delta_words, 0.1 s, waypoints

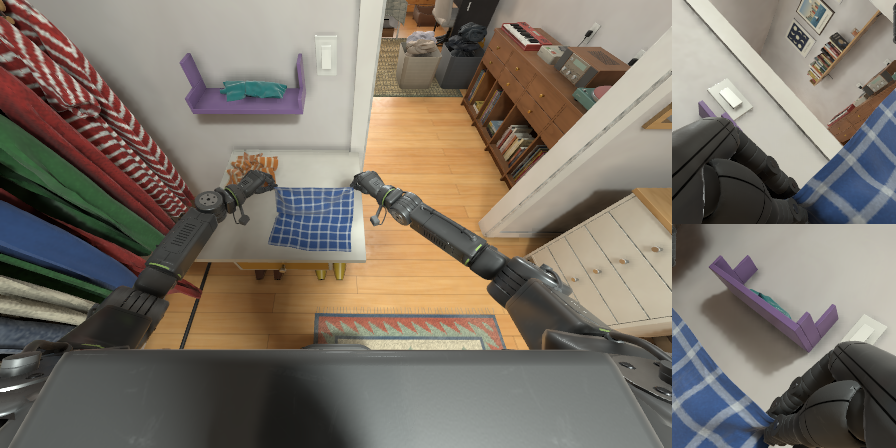R 61 548 496, -42 74 52, -46 -67 58, 0, tips 12 38 105, 18 44 106, 4 41 106, -10 38 102, -23 40 92. L -203 547 498, 42 74 52, -47 67 -58, 0, tips 12 -33 106, 18 -41 105, 4 -39 105, -11 -39 103, -24 -40 92. Base. Head 0 57. Camera 1529, 0 84 54, 100 0 0

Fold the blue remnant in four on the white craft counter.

R right 1 down 23 away 24 cw 1 open 1t502516494i499490496m500495498r500500500l501500500 L down 23 away 24 ccw 1t501482493i499509496m500504498r500500500l500500500 B500500500 E501497
